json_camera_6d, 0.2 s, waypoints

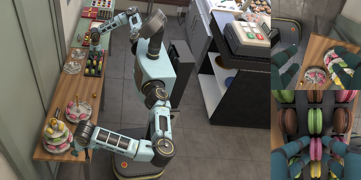R -311 -254 1790, -11 68 73, 99 8 7, 18, tips 18 -17 131, 19 17 131, -19 17 131, -19 -17 131. L -227 269 1037, -17 51 84, -95 13 -27, 63, tips 19 40 131, 19 -40 131, -19 -40 131, -19 40 131. Base. Camera 1203, 11 -68 -73
{"right": {"position": [-0.311, -0.254, 1.790], "rotation": [0.008, -0.729, 0.684, 0.994, 0.078, 0.072], "gripper": 0.018, "thumb": [0.018, -0.017, 0.131], "index": [0.019, 0.017, 0.131], "middle": [-0.019, 0.017, 0.131], "ring": [-0.019, -0.017, 0.131]}, "left": {"position": [-0.227, 0.269, 1.037], "rotation": [0.245, 0.848, -0.470, -0.955, 0.127, -0.269], "gripper": 0.063, "thumb": [0.019, 0.040, 0.131], "index": [0.019, -0.040, 0.131], "middle": [-0.019, -0.040, 0.131], "ring": [-0.019, 0.040, 0.131]}, "base": [0.000, 0.000, 0.000]}

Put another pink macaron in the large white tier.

{"right": {"position": [-0.309, -0.269, 1.765], "rotation": [0.004, -0.729, 0.684, 0.994, 0.075, 0.075], "gripper": 0.003, "thumb": [0.018, -0.014, 0.130], "index": [0.019, 0.012, 0.130], "middle": [-0.019, 0.012, 0.130], "ring": [-0.019, -0.012, 0.129]}, "left": {"position": [-0.227, 0.269, 1.037], "rotation": [0.245, 0.848, -0.469, -0.955, 0.127, -0.269], "gripper": 0.063, "thumb": [0.019, 0.040, 0.131], "index": [0.019, -0.040, 0.131], "middle": [-0.019, -0.040, 0.131], "ring": [-0.019, 0.040, 0.131]}, "base": [0.000, 0.000, 0.000]}
